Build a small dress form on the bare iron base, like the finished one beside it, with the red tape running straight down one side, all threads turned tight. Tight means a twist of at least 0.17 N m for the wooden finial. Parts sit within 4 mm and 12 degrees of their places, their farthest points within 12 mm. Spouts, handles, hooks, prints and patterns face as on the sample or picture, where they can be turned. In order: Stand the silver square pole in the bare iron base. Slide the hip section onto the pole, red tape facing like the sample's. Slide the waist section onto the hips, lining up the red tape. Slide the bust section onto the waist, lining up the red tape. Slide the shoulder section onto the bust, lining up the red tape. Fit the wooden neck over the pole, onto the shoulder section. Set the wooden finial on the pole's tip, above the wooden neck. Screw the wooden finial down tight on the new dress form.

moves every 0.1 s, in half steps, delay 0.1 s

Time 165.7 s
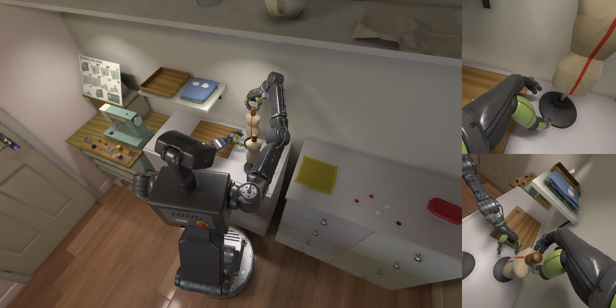C553 R516705488499600500409499541029t515525625i524569625m507569626r490540566l478539559e538686413 L497769485572568513510509401066t515494625i524413625m507413625r490460566l479461560e402752411

R496500496500534500500t500505500i500495500m500494500
R497500497500560500500t500504499m500497499
R498500496501586499500t501511496i499495498m499494497r500501498l501500498e554528468
R498500496501602499500t502518494i499493498m499491496r500500497
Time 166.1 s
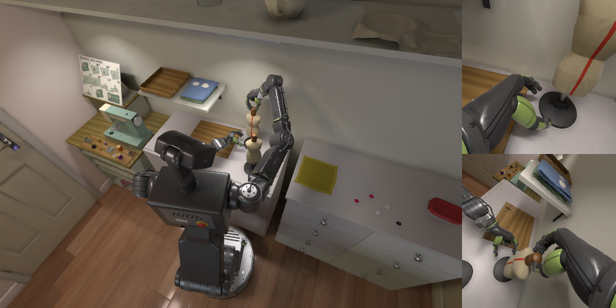C553 R516705488499600500422499562022t515528625i524564626m507566626r490540566l478539559e544692409 L497769485572568513510509401066t515494625i524413625m507413625r490460566l479461560e402752411

R496498496500606500500t502519494i499493498m499490496l501501497
R494498497499608501500m500489496r500500497
R494498500500610500500r500500497l500500498
R494496500500610500500r500500497l500500498
